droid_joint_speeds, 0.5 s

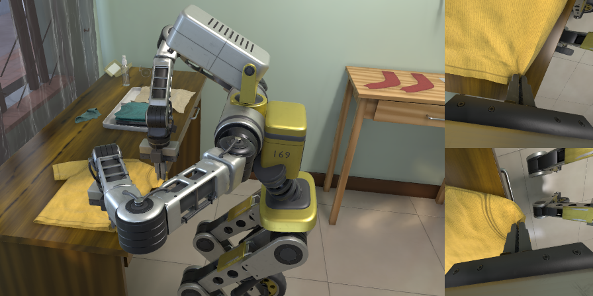R joints 119 3 -117 115 -70 57 7, 293 23 773, -2 0 -100, -100 -3 2, 3. L joints 96 67 -100 126 90 -85 -30, 347 254 770, -2 0 -100, -100 -3 2, 4. Torso joints 242. Base. Camera -15 984 1484, 10 -85 -51, -99 -15 5

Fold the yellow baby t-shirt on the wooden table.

[-0.01, 0.09, 0.11, -0.23, 0.31, 0.25, -0.35, 0.99, 0.01, -0.14, 0.00, -0.26, 0.25, -0.14, -0.13, 0.97, 0.008, 0.000, 0.000, 0.000]
